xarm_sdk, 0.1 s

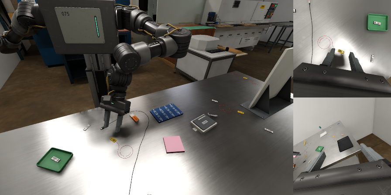R 385 -464 238, 89 21 -39, 15 -97 -17, 110. L 574 153 81, 36 -22 -91, -53 -85 -1, 45. Base. Camera 952 232 497, -80 13 -59, 13 99 3
right.set_servo_cartesian([384.5, -463.8, 237.7, -156.7, -64.6, -12.3])
right.set_gripper_position(850)
left.set_servo_cartesian([574.1, 153.0, 81.3, -179.5, -25.1, -31.9])
left.set_gripper_position(347)
base.move(0.0, 0.0, 0.0)

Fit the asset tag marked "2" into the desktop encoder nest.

right.set_servo_cartesian([384.5, -464.0, 237.6, -156.8, -64.6, -12.3])
left.set_servo_cartesian([553.2, 210.0, 80.2, -180.0, -24.9, -32.2])
base.move(0.2, 0.0, 0.0)
